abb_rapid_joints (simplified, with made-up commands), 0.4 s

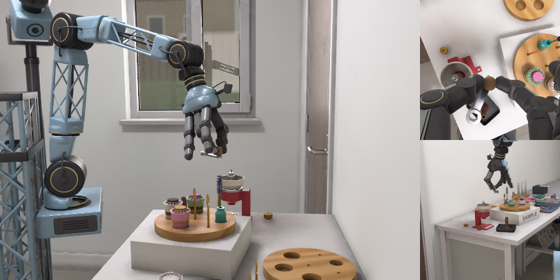R joints 1 3 -43 106 -2 49 92, 508 -431 239, 25 -31 -92, -71 -70 4, 13, tips 0 -20 175, 30 94 176, 0 17 177, -30 103 173. Torso joints 303. Camera 222 -1555 417, 23 96 -14, 97 -23 -1
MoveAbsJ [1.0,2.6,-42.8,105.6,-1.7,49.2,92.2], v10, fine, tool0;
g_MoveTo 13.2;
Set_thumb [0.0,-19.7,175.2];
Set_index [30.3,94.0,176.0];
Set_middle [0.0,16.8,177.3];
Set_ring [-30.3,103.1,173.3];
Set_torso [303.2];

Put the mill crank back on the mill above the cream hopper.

MoveAbsJ [4.5,11.1,-39.5,100.9,10.8,47.0,77.2], v300, fine, tool0;
g_MoveTo 0.2;
Set_thumb [0.0,-1.8,168.1];
Set_middle [0.0,-9.3,164.6];
Set_ring [-30.3,108.0,170.0];
